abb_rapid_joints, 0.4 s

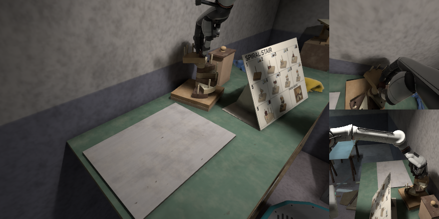R joints 10 28 77 -45 57 39, 765 -188 1087, 1 1 -100, 65 -76 0, 19, tips 22 49 176, 34 88 178, 9 89 178, -14 61 80, -31 59 72. Torso joints 530. Base. Camera 525 635 1349, 38 -73 -56, -89 -46 -1
MoveAbsJ [9.8,27.8,76.8,-45.0,57.2,39.0], vmax, fine, tool0;
g_MoveTo 18.5;
Set_thumb [22.3,49.0,175.5];
Set_index [34.3,88.5,177.7];
Set_middle [9.0,89.1,177.6];
Set_ring [-14.2,61.4,79.6];
Set_little [-31.2,59.1,72.5];
Set_torso [530.0];
Set_base [0.0,0.0,0.0];

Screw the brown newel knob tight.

MoveAbsJ [4.9,41.6,55.3,-65.9,95.0,57.9], vmax, fine, tool0;
g_MoveTo 3.4;
Set_thumb [22.6,61.7,171.6];
Set_index [32.7,80.9,175.5];
Set_middle [8.5,81.8,175.0];
Set_ring [-14.4,61.9,79.2];
Set_little [-30.4,58.6,73.0];
Set_base [-0.1,0.2,0.0];
